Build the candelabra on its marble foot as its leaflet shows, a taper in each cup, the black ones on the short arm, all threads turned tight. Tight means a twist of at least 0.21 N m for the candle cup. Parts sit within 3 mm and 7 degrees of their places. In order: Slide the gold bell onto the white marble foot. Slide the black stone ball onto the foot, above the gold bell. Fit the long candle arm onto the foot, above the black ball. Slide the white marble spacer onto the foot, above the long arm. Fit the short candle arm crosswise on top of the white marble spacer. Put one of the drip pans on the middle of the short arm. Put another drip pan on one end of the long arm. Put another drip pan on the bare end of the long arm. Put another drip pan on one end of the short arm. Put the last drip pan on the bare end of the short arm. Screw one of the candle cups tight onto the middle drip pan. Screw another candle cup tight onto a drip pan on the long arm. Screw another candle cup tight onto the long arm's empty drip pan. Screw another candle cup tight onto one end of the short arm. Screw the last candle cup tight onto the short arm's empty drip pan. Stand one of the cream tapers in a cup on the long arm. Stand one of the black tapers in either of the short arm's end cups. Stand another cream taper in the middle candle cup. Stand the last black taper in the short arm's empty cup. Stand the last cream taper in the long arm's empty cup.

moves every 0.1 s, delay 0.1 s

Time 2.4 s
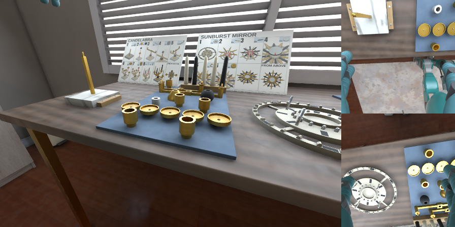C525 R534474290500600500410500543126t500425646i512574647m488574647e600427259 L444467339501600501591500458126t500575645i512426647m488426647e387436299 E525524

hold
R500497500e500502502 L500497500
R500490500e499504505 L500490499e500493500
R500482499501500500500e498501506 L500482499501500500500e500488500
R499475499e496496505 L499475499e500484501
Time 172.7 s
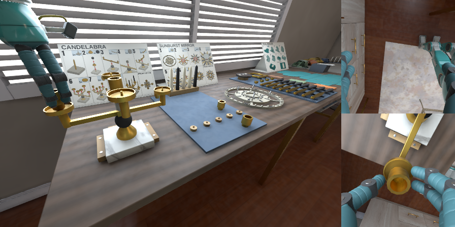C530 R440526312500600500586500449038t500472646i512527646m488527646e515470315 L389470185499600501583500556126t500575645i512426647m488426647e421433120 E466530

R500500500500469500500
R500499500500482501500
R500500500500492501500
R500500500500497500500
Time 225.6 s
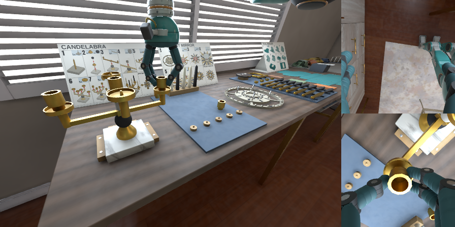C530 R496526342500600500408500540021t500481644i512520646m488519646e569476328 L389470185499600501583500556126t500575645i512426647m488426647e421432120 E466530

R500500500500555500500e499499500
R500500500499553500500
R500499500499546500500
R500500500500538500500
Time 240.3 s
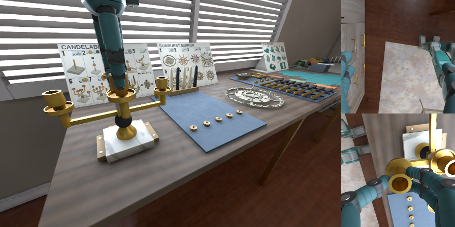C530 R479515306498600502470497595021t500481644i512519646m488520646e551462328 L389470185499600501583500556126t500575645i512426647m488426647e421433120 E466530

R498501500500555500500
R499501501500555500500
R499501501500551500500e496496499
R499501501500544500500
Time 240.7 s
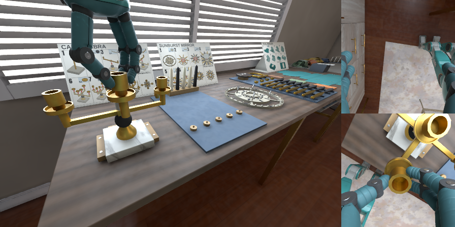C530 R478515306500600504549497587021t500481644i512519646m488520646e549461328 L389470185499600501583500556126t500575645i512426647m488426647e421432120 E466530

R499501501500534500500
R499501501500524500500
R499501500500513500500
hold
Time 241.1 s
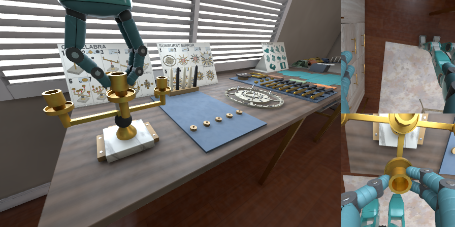C530 R478515307502600503582497557021t500481644i512519646m488520646e548460328 L389470185499600501583500556126t500575645i512426647m488426647e421432120 E466530

hold
R500500500500500500500
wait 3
R500501500500496500500t500524489i500478491m500478491
R500501500500493500500t500510496i500490497m500490497
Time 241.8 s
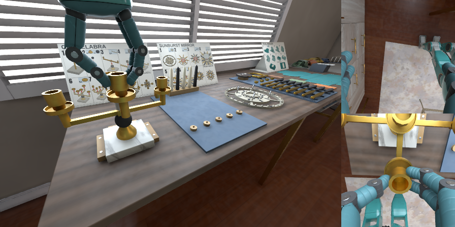C530 R478515307502600503583497555021t500481644i512519646m488520646e548460328 L389470185499600501583500556126t500575645i512426647m488426647e421432120 E466530

R500501500500490500500t500499500i500501500m500501500
R500501500499486500500t500498500i500502500m500502500
R500501499499477500500t500498500i500503500m500503500
R501501499500468500500t500497500i500503500m500504500
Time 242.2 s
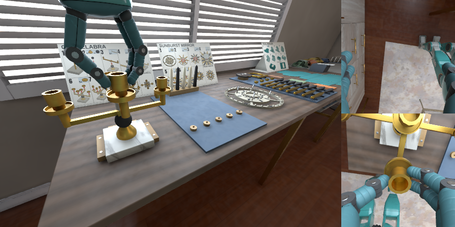C530 R478515307501600503574497567025t500479645i512521647m488522646e548460328 L389470185499600501583500556126t500575645i512426647m488426647e421432120 E466530

R501501500500457500500t500495500i500505500m500505500
R501501500499449500500t500495500
R501500500499446500500t500496501m500502500
R501500500499445500500e504499500
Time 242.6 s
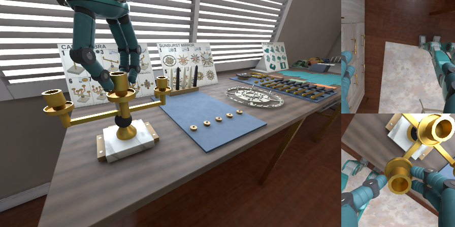C530 R479515306499600503522498597035t500474645i512526647m488526646e549462328 L389470185499600501583500556126t500575645i512426647m488426647e421432120 E466530

R501500500500445500500
R501500501500445500500
R501500501500444499500
R501500501500445499500
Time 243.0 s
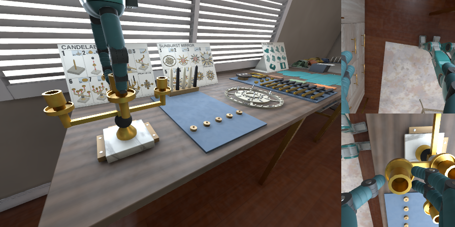C530 R479515306498600501443498582038t500472646i512527647m488527646e551463328 L389470185499600501583500556126t500575645i512426647m488426647e421433120 E466530

R500500501500445499500
R500500501500445499500
R500500500500445500500e499499500
R500500500500445500500
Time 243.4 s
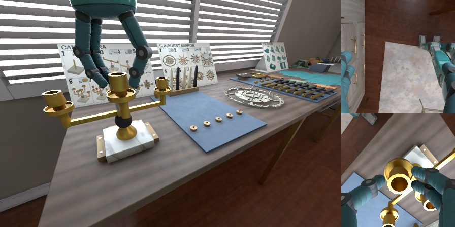C530 R479515307499600500401499514038t500472646i512527647m488527646e550464328 L389470185499600501583500556126t500575645i512426647m488426647e421433120 E466530

R500500501500445499500
R499500501501445499500
R499500501501445500500
R499500500500445500500
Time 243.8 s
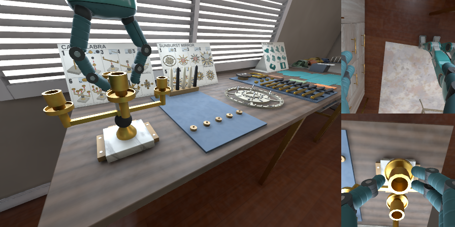C530 R479515307500600500422500437038t500472646i512527647m488527646e550464328 L389470185499600501583500556126t500575645i512426647m488426647e421432120 E466530

R500501500500444500500e500499500
R499501500500444500500
R499500500500445500500
R499500500500445500500
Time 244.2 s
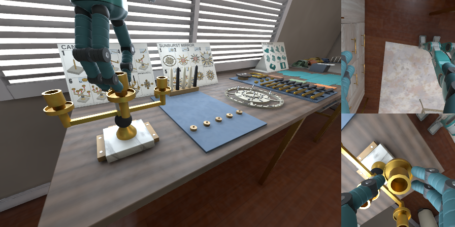C530 R479515307500600500494500400038t500472646i512527647m488527646e549465328 L389470185499600501583500556126t500575645i512426647m488426647e421432120 E466530

R500500500500445500500
R500500500500445500500
R499500499500445500500e500499500
R499500499500446501500
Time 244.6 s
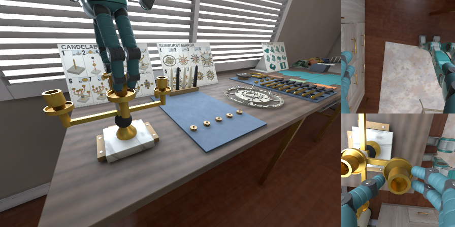C530 R479515307500600500570500428038t500472646i512527647m488527646e549466328 L389470185499600501583500556126t500575645i512426647m488426647e421432120 E466530

R500499500500450501500
R500500500500455500500
R500500500500465500500
R500500499500477500500
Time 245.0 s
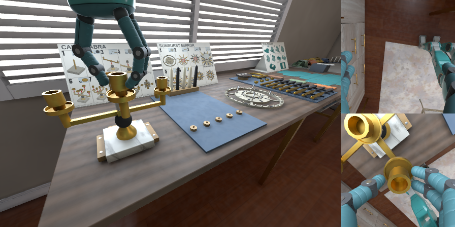C530 R478515307500600500600500495038t500472646i512527647m488527646e549466328 L389470185499600501583500556126t500575645i512426647m488426647e421432120 E466530

R500500499500488500500
hold
hold
R500500500500503500500t500505500i500496500m500496500
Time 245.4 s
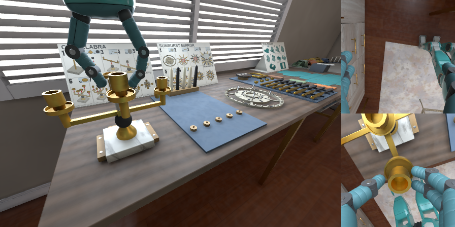C530 R478515307500600500599500517038t500472646i512527647m488527646e549467328 L389470185499600501583500556126t500575645i512426647m488426647e421432120 E466530

R500500500500506500500t500513500i500488500m500488500
R500500501500510500500i500488500
R500500501500514500500t500506500i500490500m500490500
R500500501500523500500t500507497i500495498m500496498
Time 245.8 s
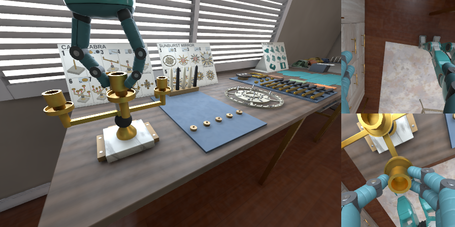C530 R478515307500600500600500508024t500479646i512521647m488520647e549467328 L389470185499600501583500556126t500575645i512426647m488426647e421432120 E466530

R500501501500532500500t500519491i500487494m500488494e500496500
R500501501500542500500t500530484i500479490m500480491
R500500501500551500500t500532483i500476489m500477490
R501500501500555500500i500475489m500476490
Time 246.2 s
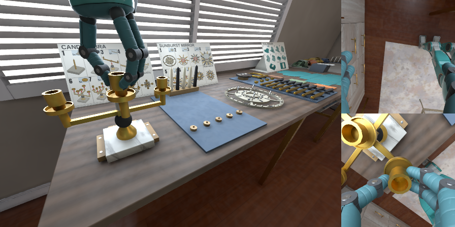C530 R478515307500600500593500463021t500481645i512520647m488519646e549466328 L389470185499600501583500556126t500575645i512426647m488426647e421432120 E466530

R501500500500555500500
R501500500500555500500
R501500500500555500500e501496500
R502499500500555500500
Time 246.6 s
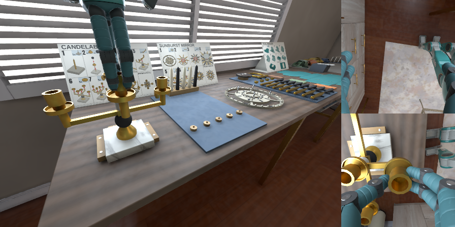C530 R478515307500600500536500407021t500481645i512520646m488519646e549466328 L389470185499600501583500556126t500575645i512426647m488426647e421432120 E466530

R502499500500555500500
R501500500499555500500
R501500499499556500500
R501500499500555500500
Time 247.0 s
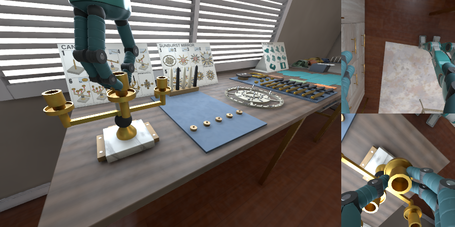C530 R479515307500600500456500410021t500481645i512520646m488519646e550465328 L389470185499600501583500556126t500575645i512426647m488426647e421432120 E466530

R501500499500555499500e500495500
R501500499500555499500
R500500499500555500500
R500500499500556500500
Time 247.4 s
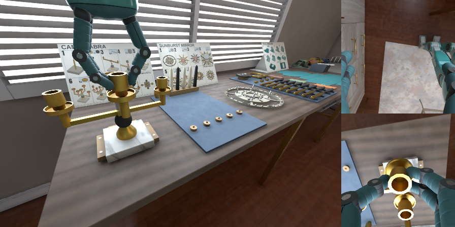C530 R479515307500600500404500471021t500481645i512520646m488519646e550464328 L389470185499600501583500556126t500575645i512426647m488426647e421432120 E466530

R500500499500555500500
R500500499500555500500
R500500499500555500500e500496500
R500500500500556500500
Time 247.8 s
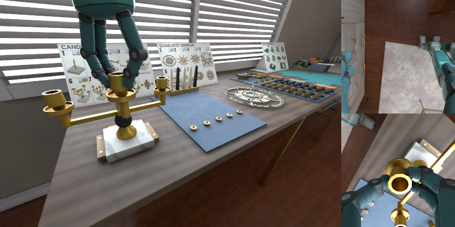C530 R479515307500600500414500551021t500481645i512520646m488519646e550464328 L389470185499600501583500556126t500575645i512426647m488426647e421432120 E466530

R499500500500556500500
R499500500500555500500
R499500500500555500500
R499500500499555500500e500496500
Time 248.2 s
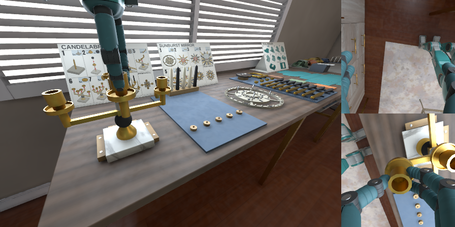C530 R479515306500600500480500598021t500481645i512520646m488519646e550462328 L389470185499600501583500556126t500575645i512426647m488426647e421432120 E466530

R499500500499555500500
R499500501500551500500
R500500501500544500500
R500500500500532500500
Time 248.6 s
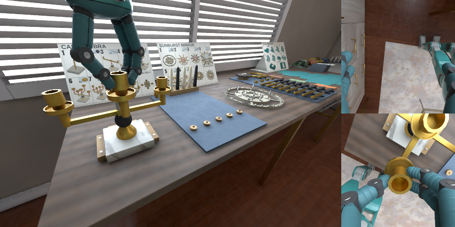C530 R479515306500600500556500583021t500481645i512520646m488519646e550461328 L389470185499600501583500556126t500575645i512426647m488426647e421432120 E466530

R500500500500520500500
R500500500500509500500
R500500500500503500500
hold
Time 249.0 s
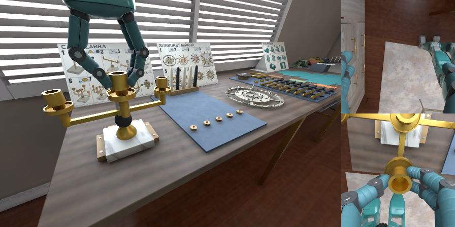C530 R479515307500600500580500559021t500481645i512520646m488519646e550461328 L389470185499600501583500556126t500575645i512426647m488426647e421432120 E466530

hold
R500500500500497500500t500516494i500487496m500488496
R500500500500493500500t500501500i500499500m500499500
R500500500500490500500t500499500i500501500m500501500
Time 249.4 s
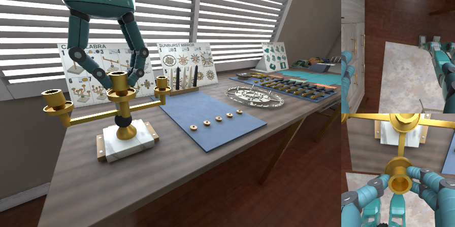C530 R479515307500600500580500560021t500481645i512520646m488519646e550461328 L389470185499600501583500556126t500575645i512426647m488426647e421432120 E466530

R500500500500486500500t500498500i500502500m500503500
R500500500500478500500t500497500i500503500m500504500
R501500500500468500500t500493500i500506500m500506500e501499500
R501500500500457500500t500493499m500506500
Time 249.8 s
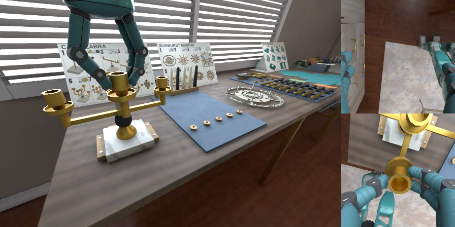C530 R479515307500600500564500577027t500478646i512523647m488522646e549461328 L389470185499600501583500556126t500575645i512426647m488426647e421432120 E466530

R501500500500450500500t500495499i500503499m500503500
R501501500500446500500t500499500i500501500
R500500500500445500500
R500500500500445500500e501499500
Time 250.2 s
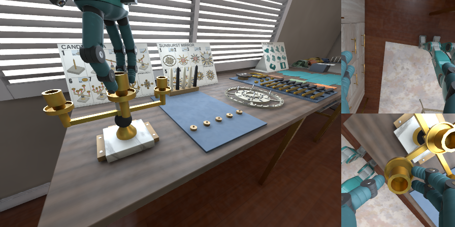C530 R479515307500600500498500600038t500472645i512527646m488527647e550462328 L389470185499600501583500556126t500575645i512426647m488426647e421432120 E466530

R501500501500445500500
R501500501500445500500
R500500501500445500500
R500500501500445500500
